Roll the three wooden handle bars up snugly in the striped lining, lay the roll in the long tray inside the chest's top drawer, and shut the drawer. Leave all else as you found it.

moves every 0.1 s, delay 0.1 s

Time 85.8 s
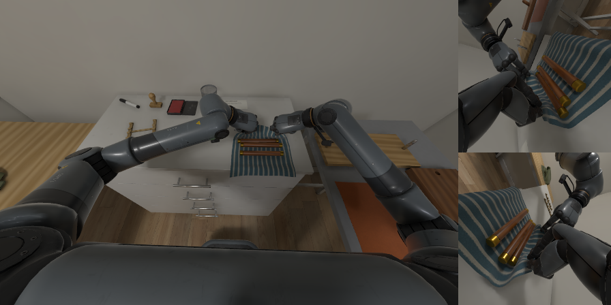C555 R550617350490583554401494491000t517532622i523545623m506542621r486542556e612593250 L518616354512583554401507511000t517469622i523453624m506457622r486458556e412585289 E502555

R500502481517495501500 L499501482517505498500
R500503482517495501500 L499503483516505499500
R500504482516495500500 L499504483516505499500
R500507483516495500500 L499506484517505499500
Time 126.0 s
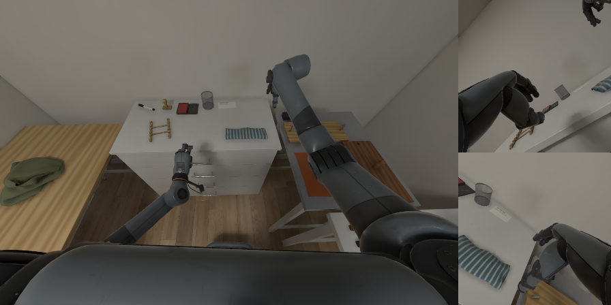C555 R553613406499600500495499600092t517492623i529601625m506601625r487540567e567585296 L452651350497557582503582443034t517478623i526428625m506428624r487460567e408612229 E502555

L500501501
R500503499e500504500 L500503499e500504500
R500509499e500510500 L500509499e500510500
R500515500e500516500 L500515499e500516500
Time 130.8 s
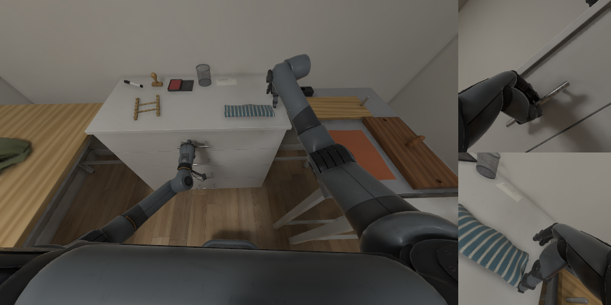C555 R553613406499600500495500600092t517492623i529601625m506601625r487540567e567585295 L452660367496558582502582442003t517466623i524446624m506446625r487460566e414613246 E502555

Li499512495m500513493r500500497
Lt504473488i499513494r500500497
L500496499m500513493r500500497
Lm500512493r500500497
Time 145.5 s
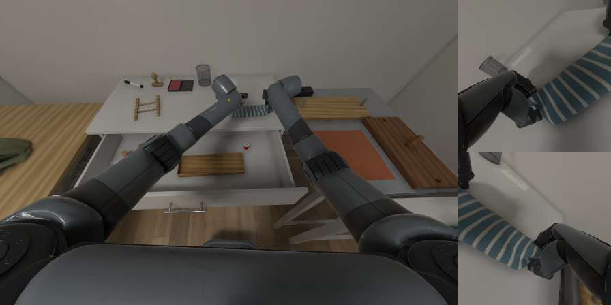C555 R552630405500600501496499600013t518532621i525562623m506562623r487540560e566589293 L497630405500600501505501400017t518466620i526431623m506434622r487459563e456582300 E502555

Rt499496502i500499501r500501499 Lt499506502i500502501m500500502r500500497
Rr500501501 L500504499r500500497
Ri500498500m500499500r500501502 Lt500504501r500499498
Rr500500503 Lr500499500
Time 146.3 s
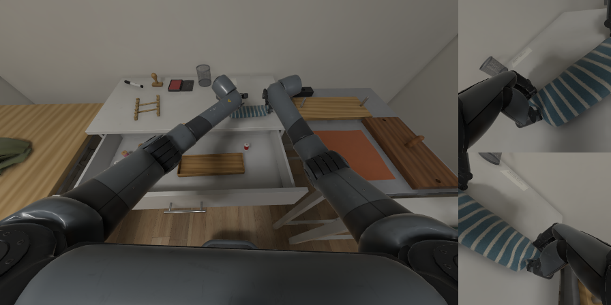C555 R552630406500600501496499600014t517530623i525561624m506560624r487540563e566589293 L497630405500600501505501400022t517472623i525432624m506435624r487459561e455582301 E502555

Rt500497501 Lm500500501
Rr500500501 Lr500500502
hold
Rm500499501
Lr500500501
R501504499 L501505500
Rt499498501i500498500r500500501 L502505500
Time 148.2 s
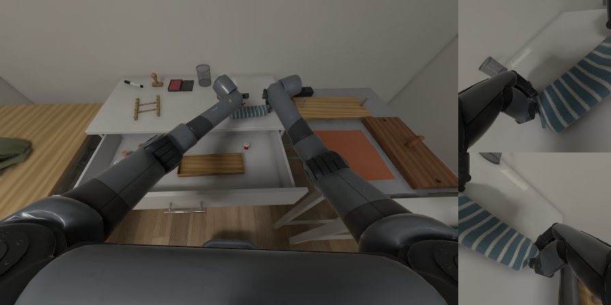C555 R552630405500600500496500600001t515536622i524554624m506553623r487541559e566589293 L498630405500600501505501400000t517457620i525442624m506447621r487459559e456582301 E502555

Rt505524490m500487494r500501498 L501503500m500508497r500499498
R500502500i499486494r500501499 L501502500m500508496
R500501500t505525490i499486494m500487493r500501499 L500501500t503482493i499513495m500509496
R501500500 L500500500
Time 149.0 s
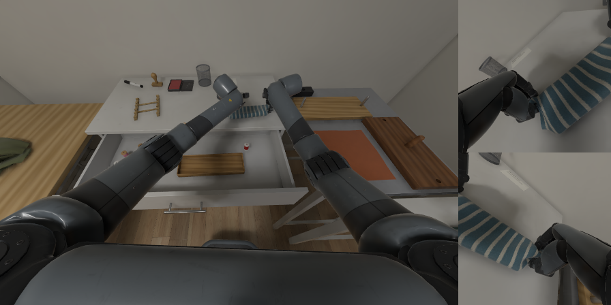C555 R552629405500600500496500600000t514536622i524553624m506552624r486543556e566589293 L498629405500600500505500400000t518458621i524443624m506448623r486457556e456582300 E502555

R500486500t506526489m500487493 L500487500m500510495
R500484500 L500484500
R500486500 L500486500
R500489500i499486494 L499490500t502480491
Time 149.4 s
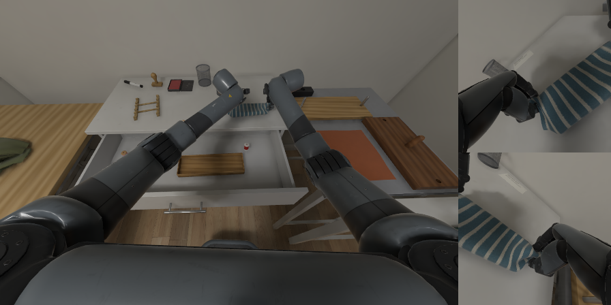C555 R552624405500600500496500600000t514536622i524552624m506552624r486543556e566588293 L498623405500600501505501400000t518458621i524444624m506448623r486457556e455581301 E502555

R500493500 L499494500
Lm500510495
Rm500487493
L500499499
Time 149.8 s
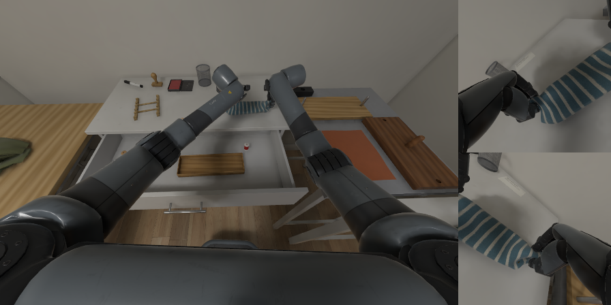C555 R552621405500600500496500600000t514536622i524552624m506551624r486543556e566588293 L498621405500600500505500400000t518458621i524444624m506449623r486457556e455580301 E502555

Li499515494
R500499499i499486494
hold
Lt502479491
Rt506527489 L500499500
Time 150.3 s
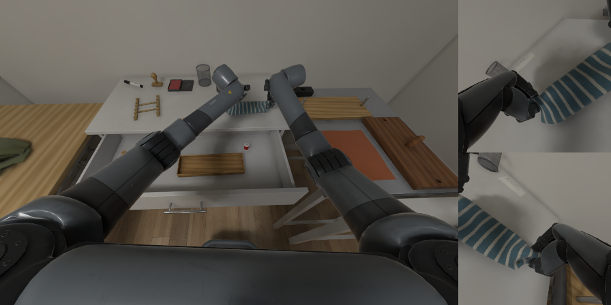C555 R552621405500600500496500600000t514536622i524552624m506551624r486543556e566588293 L498621405499600500505500400000t518458621i524444624m506449623r486457556e455580301 E502555

R500497499 L500497499m500511494
R500494498i499486494 L500494498
R501490496m500487493 L499489496
R500486495i499485494 L500486495i499516494
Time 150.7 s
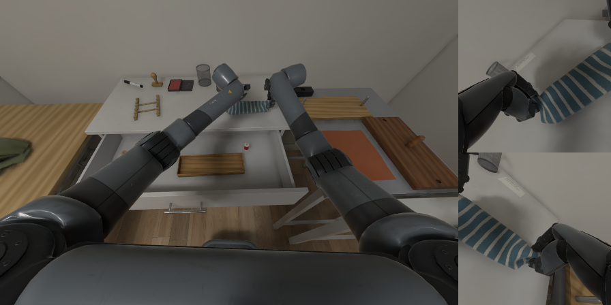C555 R552620404500600500496500600000t514536623i524552625m506551624r486543556e567588293 L498619404499600500505500400000t518458621i524443625m506448623r486457556e454581301 E502555

R500484494t506528488m500486493 L500484494
R500484494i499485493 L500485495e491496503
R500488496i499485493 L500489496t503478490e490495504
R499493498 L499492497m500512494e493496503
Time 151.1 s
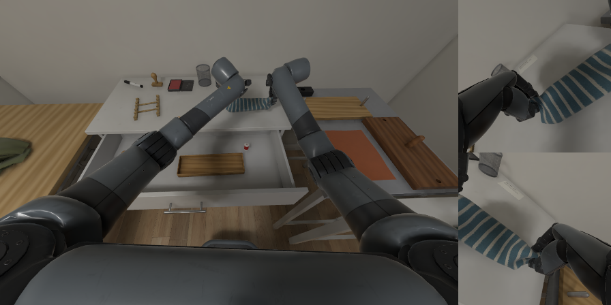C555 R553613402500600500496500600000t514536623i524551625m506551624r486543556e568588293 L498613402499600501505501400000t518458622i524444625m506449623r486457556e450580302 E502555

R500496499
hold
Li499516493
hold
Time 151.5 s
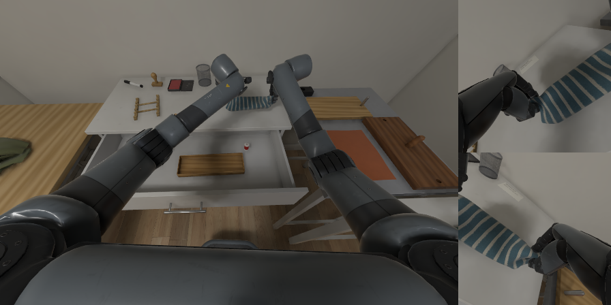C555 R553612402500600500496500600000t514536623i524551625m506551624r486543556e568588293 L498612402499600500505500400000t518458622i524444625m506449624r486457556e450579302 E502555

hold
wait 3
R500497499 L500497500
R500491499e500491500 L500491500e500491500
R500482500e500482500 L500482499e500482500
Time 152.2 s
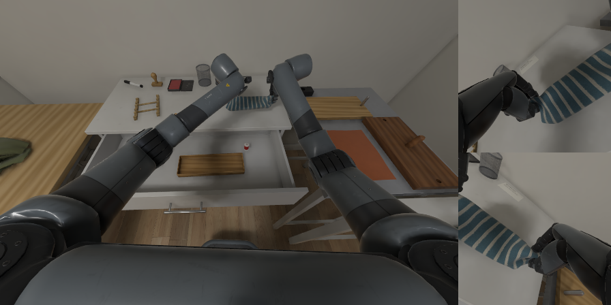C555 R553612402500600500496500600000t514536623i524551625m506550624r486543556e568588293 L498611402500600500505500400000t518458622i524444625m506449624r486457556e450579302 E502555

R500475500e500477501 L500475499e499477500
R499474499e500478501 L500474499e500478501
R500476499e501479501 L500476499e500479501
R500479500e500480500 L500480500e500480500
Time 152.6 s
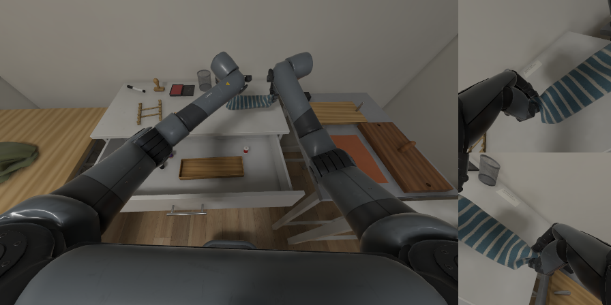C555 R553610402500600500496500600000t514536623i524551625m506550624r486543556e569587293 L498610402500600501505501400000t518458622i524444625m506449624r486457556e450578303 E502555

R500485500e500482499 L499485500e500482499
R500492499e500488498 L499492499e500488499
L500498499
hold
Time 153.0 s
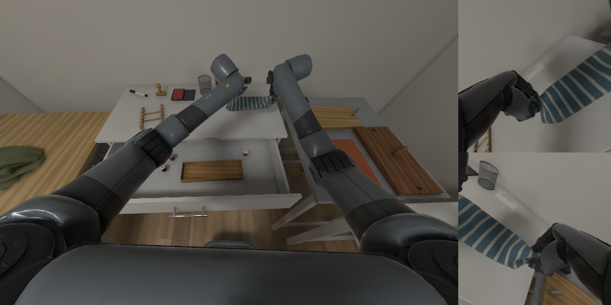C555 R553612402500600500496500600000t514536623i524551625m506550624r486543556e568588293 L498612402499600500505500400000t518458622i524444625m506449624r486457556e450579303 E502555

hold
hold
hold
R499499499 L499498499
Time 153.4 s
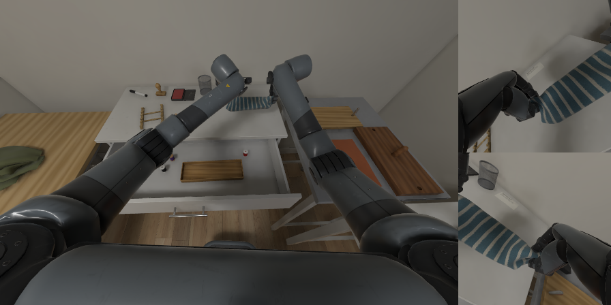C555 R553612402500600500496500600000t514536623i524551625m506550624r486543556e568588293 L498612402499600500505500400000t518458622i524444625m506449624r486457556e450579302 E502555

R497500497 L497500496
R494502494 L494502493
R489504490 L488504487
R484506485500499500500 L483506481499499499500
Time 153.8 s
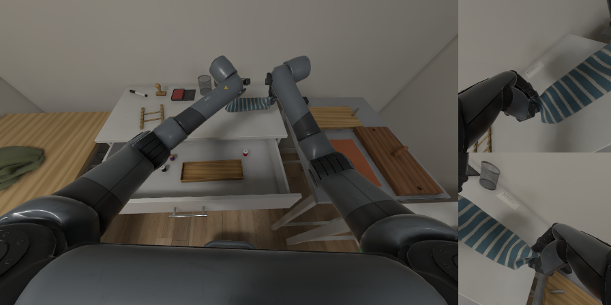C555 R550614399500600500496500600000t514536623i524551625m506550624r486543556e568591291 L495613399499600501505501400000t518458622i524444625m506449624r486457556e445582300 E502555

R479507479 L479508476
R476508475 L476508472
R474509472499499500500 L474510468499500500500
R473511469 L473511467
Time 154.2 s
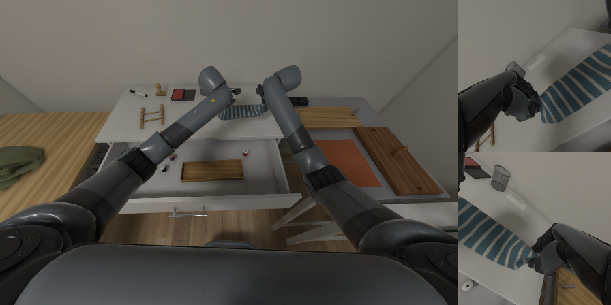C555 R540617389500600500494500600000t514536623i524551625m506550624r486543556e566599284 L485617387500600500506500400000t518458622i524444625m506449624r486457556e433592292 E502555

R472511467498500500500e505516482 L471511466498500500500
R470511465e506514482 L470511464
R471512463498500500500e499516480 L470511463498500500500
R471512463e499514481 L470512463
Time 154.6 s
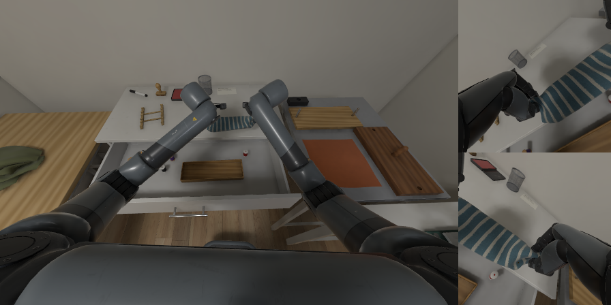C555 R527622373500600498494502600000t514536623i524551625m506550624r486543556e567606275 L473622371500600499506499400000t518458622i524444625m506449624r486457556e420601279 E502555

R471514465498500500500e504510484 L471515464497500500500
R472517467497500500500e502509485 L471518467
R474523469497500500500 L473523469497500500500
R474527472497499500500e498509485 L474526472497499500500
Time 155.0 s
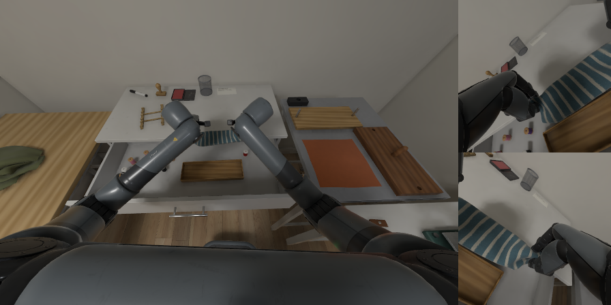C555 R515630359500600496495504600000t514536623i524551625m506550624r486543556e567611268 L460630356500600496506496400000t518458622i524444625m506449624r486457556e409605263 E502555

R476530475497499500500e504505490 L477530475496500500500
R480533478497500500500e503504491 L480534478496500500500
R485538483497500500500 L485537483497500500500
R489540488497500500500 L488539487497500500500
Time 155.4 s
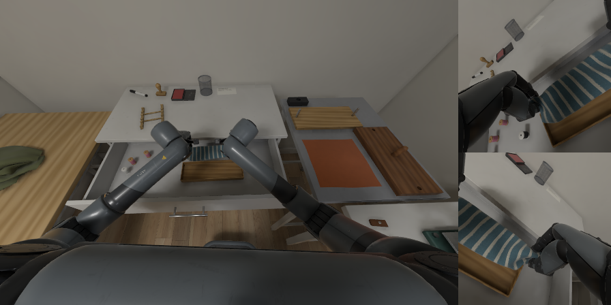C555 R506645349501600491494509599000t514536623i524551625m506550624r486543556e567614263 L451645346501600491506491401000t518458622i524444625m506449624r486457556e404606251 E502555

R494540492497500500500 L493541492497500500500e499503489
R497541495497500500500 L497542495497500500500e503504495
R498539498497500500500e504498504 L499539498497500500500e506505498
R499535499497500500500e506495507 L500535499497500500500e507505500
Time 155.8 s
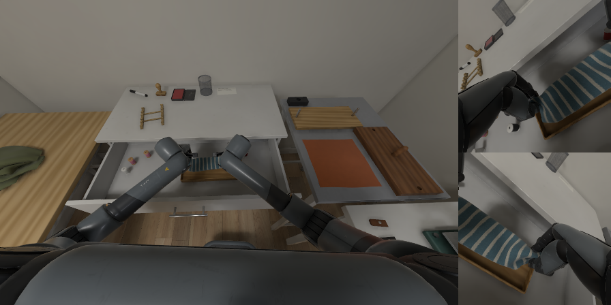C555 R504663346501599487494514599000t514536623i524551625m506550624r486543556e566615262 L449663344501599486506486401000t518458622i524444625m506449624r486457556e405608248 E502555

R501529501498500501500e501498504 L500530499498500500500
R501526500498500501500e497500501 L500525500498500500500
R500521500498500500500e496499503 L500521501498500500500
R499518501498500500500e498497507 L500518501498500499500
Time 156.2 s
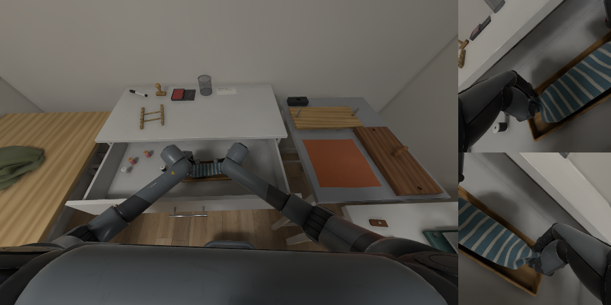C555 R504675346501599483494517598000t515536623i524551625m506550624r486543556e566614263 L449675344501598482506482402000t518458622i524444625m506449624r486457556e408610249 E502555

R500516502498500500500e500496509 L500516501
R501514502498500500500e500496508 L500514502498500500500
R500511502e499497506 L501512501
R500509502499500500500 L500510501499500500500
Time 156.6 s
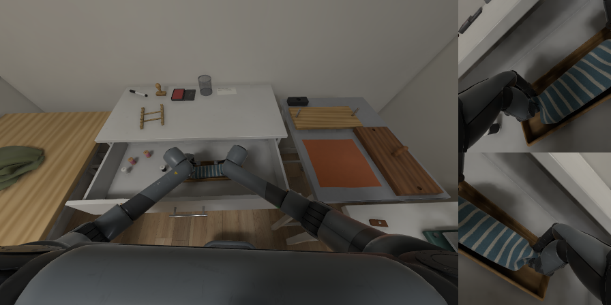C555 R504681347501598480494520598000t514536623i524551625m506550624r486543556e565612267 L449681344501598480506480402000t518458622i524444625m506449624r486457556e410610251 E502555

R500507501 L500507501
R500504500 L500504501
R501503500m500486492
hold
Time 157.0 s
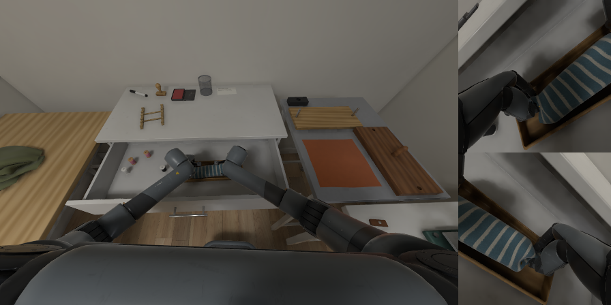C555 R503683348501598480494520598000t514536623i524551624m506551625r486543556e564612268 L449683345502598479506479402000t518458622i524444625m506449624r486457556e411611252 E502555

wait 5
R501502499
L500500501
R502501498501500500500 L500499502501500500500
R502501498502500500500m500487492 L500499503502500501500
R502502498502500500500t504519493i500494497m500495496r500499502 L500499502503499501500t501487494i499508496m500504496r500501502
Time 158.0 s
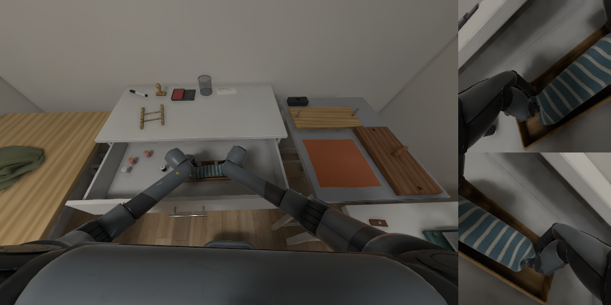C555 R504683347501598481494519598000t514536623i524551625m506551625r486543556e565612267 L449683345501598480506480402000t518458622i524444625m506449624r486457556e411611251 E502555

R502502498502500499500t503500499i501512501m500510499r500499505 L500499502t500506500i501494499m500489500r500501505
R501501498502500499500t502486501i502519501m500516500r500497507 L500499501502500500500t499520502i501484500m500479501r500503507
Rt502482501i502520500m500520500r500498507 Lt499523502i501484500m500480501r500502507
R500499500502500500500i501514499r500499505 L500499500502500500500t499519502i501488501m500487501r500500506
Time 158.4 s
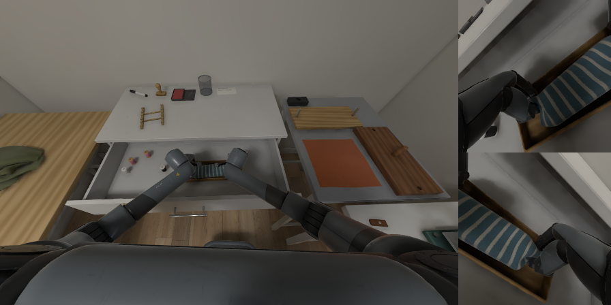C555 R504683347501599483494517598017t517530623i525564625m506562624r487540562e566613266 L449683346501599484506484402018t517469623i525434625m506435624r487460562e411611250 E502555

Rt500494500i501506499r500500503 L500499501t500507500i500496500m500493500r500499503
R500499500502500501500 L500499501502500500500m500495500
Lt500499500
R501500500501500500500 L500500501501500500500m500496501
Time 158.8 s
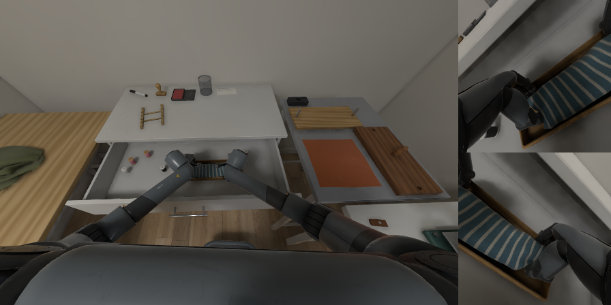C555 R504683347500599486494514599037t517520624i526574624m506573624r487540566e566613265 L449682346501599486506486401037t517480623i526426625m506427624r487459566e411611250 E502555

R501499500502500500500i500499500 L500500501502500500500m500497501
L500499500m500498501
R501498499502500500500t500497500i500503500m500503500 L499497500502500500500t500503500i500497500m500495500
R502494499502500500500t500495500i500505500m500505500 L497494500502500500500t500505500i500496500m500495500
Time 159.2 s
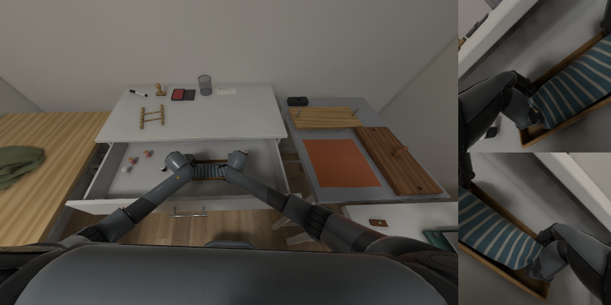C555 R504682347500599488494512599037t517520624i526573624m506574624r487540566e567614264 L449682347501599489506489401038t517480624i526426625m506424625r487459566e411612248 E502555

R504491499503500500500m500504500 L496491500503500500500m500497500
R506488500503500500500 L495488500503500500500i500498500m500498500
R506485500503500500500t500499500 L494486498503500500500m500501500
R506482499504500500500 L494482498504500500500
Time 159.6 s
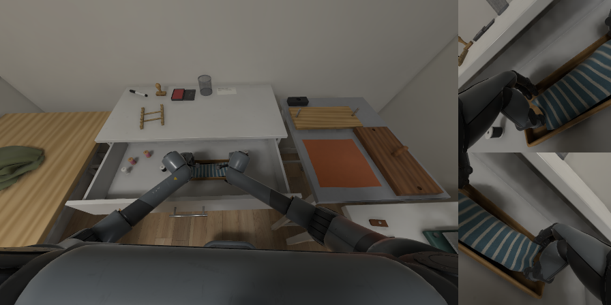C555 R506678347500600493494507600046t517516624i526578624m506578624r487540566e571614262 L447677347501600493506493400046t517484624i526423625m506420625r487459566e408611246 E502555

R505478497504500500500 L494478497504500501500
R506472496503500500500 L494472495503500501500
R507468496502500500500 L494468494502500500500
R509464496502500500500e515496498 L491464493501500500500e483488492
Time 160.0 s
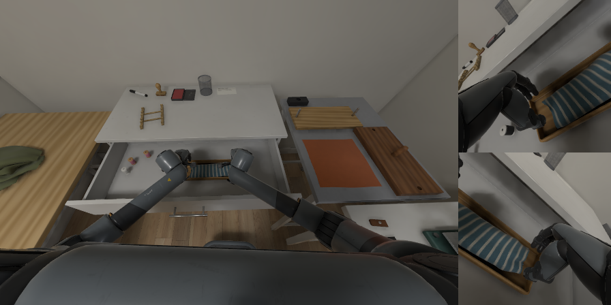C555 R509667346500600498494502600046t517515624i526578624m506578624r487540566e576614259 L444666345500600499506499400046t517484624i526422625m506422625r487459566e404608241 E502555

R510460495e516494500 L489460491501500500500e481485493
R511459494 L489460490
R511462494 L490462491
R508472496 L492471493
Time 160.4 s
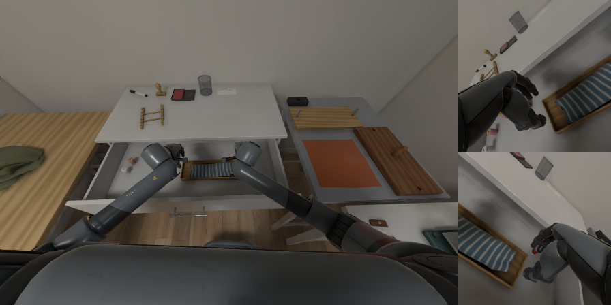C555 R514650344500600500494500600046t517515624i526578624m506578624r487540566e582612258 L440649341500600500506500400046t517484624i526422625m506422625r487459566e396602237 E502555

R505482498 L495482496
R502492499 L497492498
hold
R500500500
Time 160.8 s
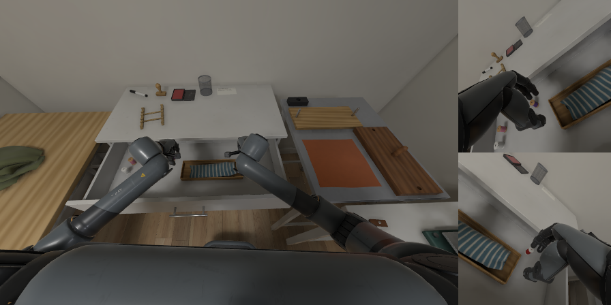C555 R516643342500600500494500600046t517515624i526578624m506578624r487540566e583612258 L438642339500600500506500400046t517484624i526422625m506422625r487459566e394601237 E502555

hold
R501499500 L501500500t500497500i500503500m500503500
R502496499 L502499498502500500500t500495500i500505500m500505500
R503490498 L503497494506500500500t500495500i500505500m500505500
